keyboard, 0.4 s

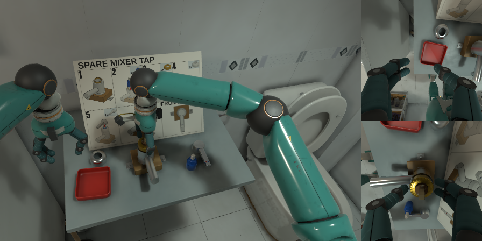R -51 631 493, 0 100 1, -35 -1 94, 53, tips 0 -36 145, 12 34 146, -12 34 146. L -254 575 398, -1 100 0, 95 1 31, 49, tips 0 33 145, 12 -32 146, -12 -33 146. Camera 1583, 7 73 68, 100 -9 0

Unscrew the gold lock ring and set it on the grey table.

R> d1 e36 x13 thumb 0 8 0 index 0 -6 0 middle 0 -6 0
